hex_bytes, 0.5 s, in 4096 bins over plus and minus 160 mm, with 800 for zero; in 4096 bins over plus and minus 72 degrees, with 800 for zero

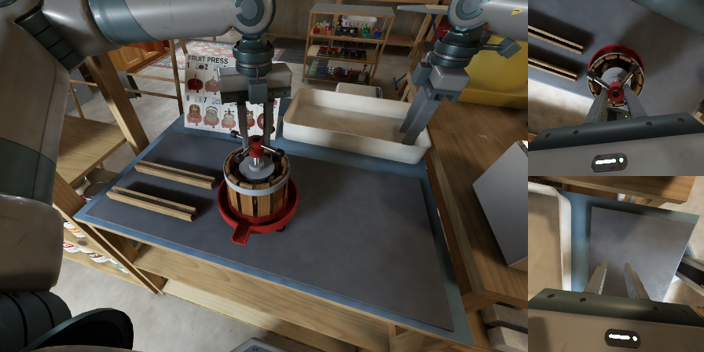R 351 324 453, 0 100 0, -29 0 -96, 40. L -18 319 409, 0 100 0, 98 0 20, 37. Base. Head 17 46. Camera 583, 0 72 69, 100 0 0

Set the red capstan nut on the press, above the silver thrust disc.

7F47FC800800800800B098027F781E800800800FFF800800800800800
